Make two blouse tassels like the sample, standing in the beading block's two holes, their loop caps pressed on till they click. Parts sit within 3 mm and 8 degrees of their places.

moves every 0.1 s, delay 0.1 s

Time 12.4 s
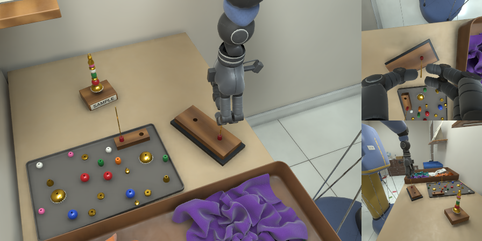C549 R528673407499600501522501402014t500481659i515517660m485517660e533544503

R483468499e508483504
R467479499501502499500e503490500
R456491498500502499500e498500495
R451499498500502500500e495505494
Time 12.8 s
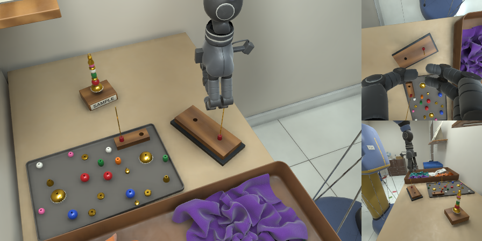C549 R517661406500600501520501402014t500481659i515517660m485517660e537536505

R451502499e493506491
R451502499500501501500e492506489
R451501499500502501500e492505488
R450501499500502501500e491507487
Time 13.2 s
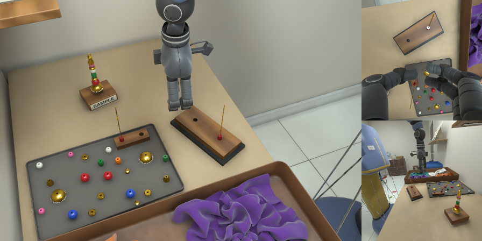C549 R495662406501600501518501402014t500481659i515517660m485517660e534538500

R451502499500502501500e489508482
R451503499e489508481
R452502498500501502500e489508480
R455501499500502502500e489509479
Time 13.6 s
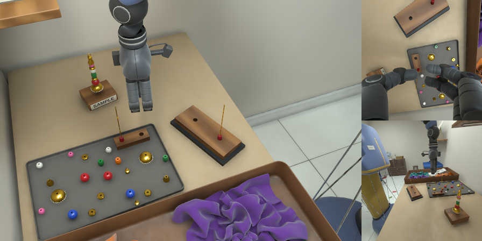C549 R472664406501600500515500401014t500481659i515517660m485517660e529540492

R464500499e491508482
R476501499e493506485
R488499499
hold
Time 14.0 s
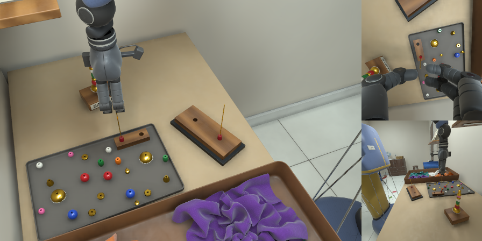C549 R458664406501600500514500401014t500481659i515517660m485517660e526542484

R501498499
hold
R501500499
R499507500
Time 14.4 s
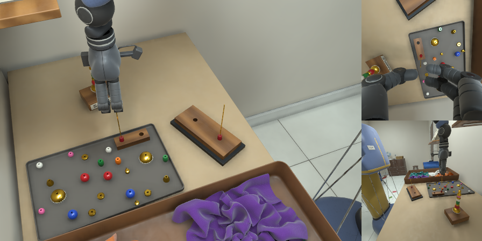C549 R457664406500600500514500401014t500481659i515517660m485517660e526542483

R497516501
R497525501
R499531500
R501533499e494520497
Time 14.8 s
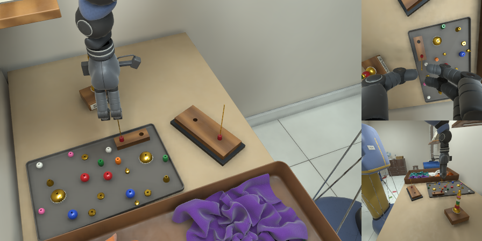C549 R456675406500600500514500401014t500481659i515517660m485517660e523549482

R502533499
R501528499
R502524500
R501513499
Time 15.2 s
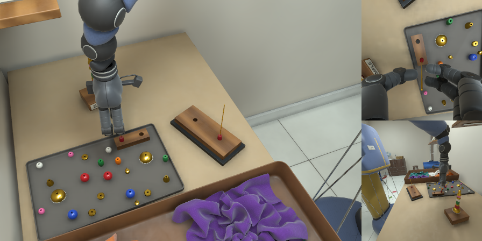C549 R456688406500600500514500401014t500481659i515517660m485517660e521555481

hold
hold
hold
Rt500504500i500497500m500497500
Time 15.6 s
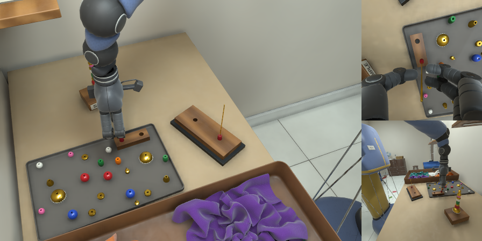C549 R456690406500600500514500401014t500481659i515517660m485517660e521558481

Rt500506500i500495500m500495500
hold
Rt500504500i500495500m500495500
Rt500504500i500495500m500495500
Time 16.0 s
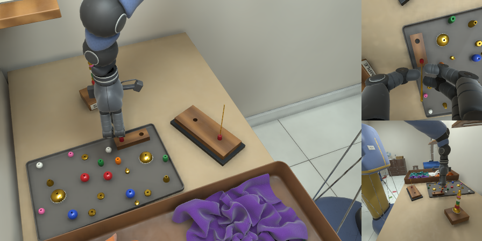C549 R456690406500600500514500401004t500486659i515513660m485513660e521558481

Rt500504500i500495500m500495500
R502498500t500504500i500496500m500496500
R502492500t500501499i500499500m500499500
R501484499t500501498i500499499m500499499
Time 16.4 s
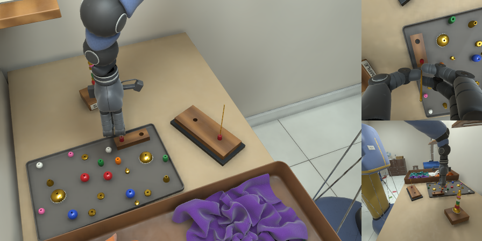C549 R456689406500600500514500401000t500490659i515508660m485508660e521557482

R501478499t500501498i500498499m500499499e502489499
R504475499e503488501
R512474502t500501500m500499500e506487509
R521475507e509487517
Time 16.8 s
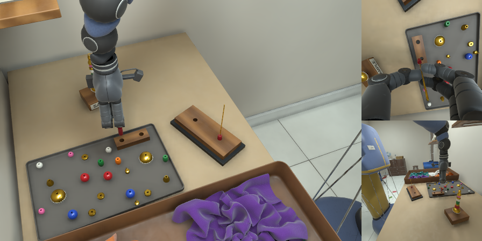C549 R457680406500600500514500401000t500491658i515507660m485507659e523552483

R533482511e512490526
R543489513e513494530
R547493514500501499500e515496533
R547493514e515497531
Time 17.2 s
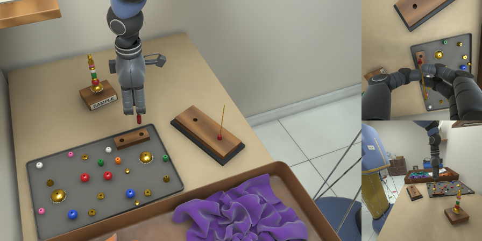C549 R472674412499600500514500401000t500491658i515507660m485507659e528546494

R547494515e515498529
R547493515e516498529
R548494515e517499529
R546496514e516500527
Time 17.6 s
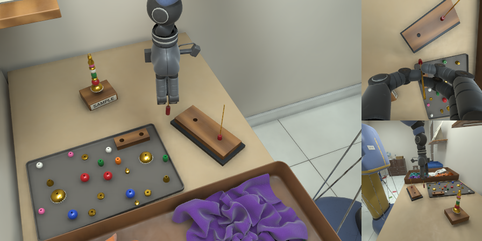C549 R496671420499600500513500401000t500491658i515507660m485507659e538544511

R539503512e511505520
R529513508e506510515
R516518504e500513506
R507516501e498512503
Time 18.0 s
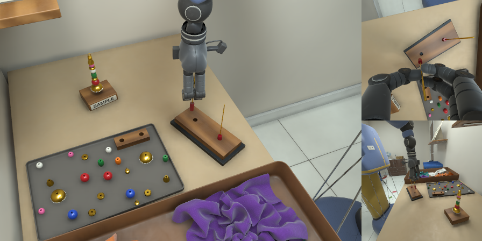C549 R508675424499600500513500401000t500491658i515507660m485507659e541545517

R502508499
hold
hold
R504503500499500499500
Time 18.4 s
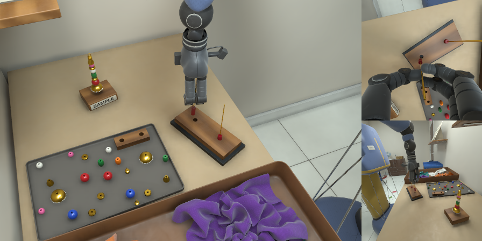C549 R509678424500600500513500401000t500491658i515507660m485507659e540548518

R505508500497500499500
R504508500497500499500
R503504499498500499500
R502502499i500498499
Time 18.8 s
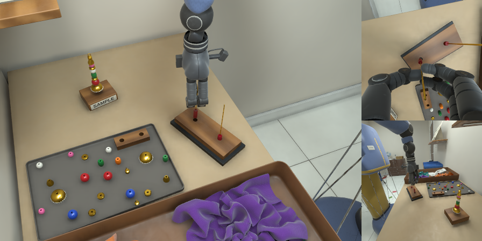C549 R510681425502600497513497401000t500491658i515507660m485507659e541551520

R502502499
R502503499
R501504499
R501505499
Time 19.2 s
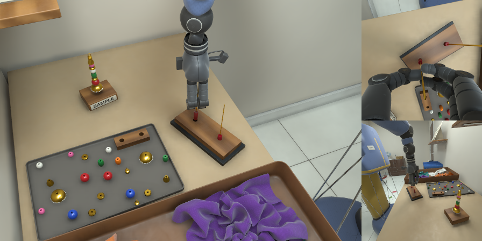C549 R510683425502600496513496401000t500491658i515507660m485507659e541552521

R501505499
R501505499
R501505499i500500501
R501504499i500500501
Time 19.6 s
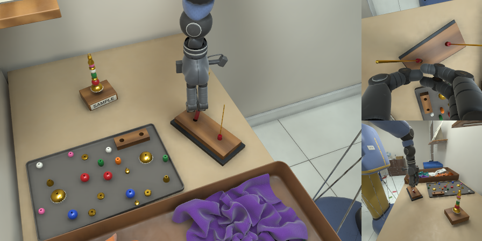C549 R510686425502600496513496401000t500491658i515506659m485507659e540554520

R501503499i500500501
Ri500500499
Rt500501500
Rm500499500
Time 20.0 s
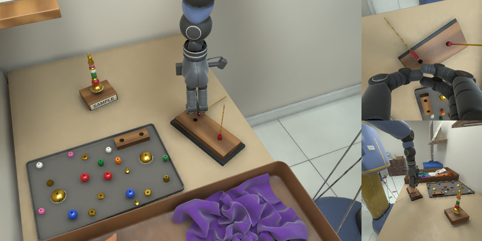C549 R510688424502600496513496401000t500491658i515506660m485507659e540555520

hold
hold
hold
Ri500499500
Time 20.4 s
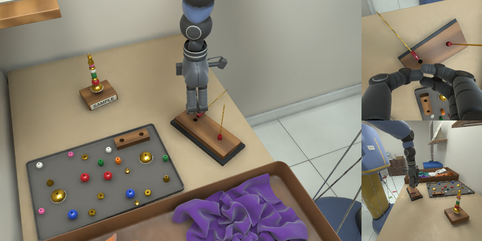C549 R510688424502600496513496401000t500491658i515507659m485506660e540555520

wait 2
Rt500495500i500505500m500505500
Rt500486501i500513501m500513501
Rt500480502i500519500m500519500
Rt500484500i500517500m500517500
Ri500511500m500511500
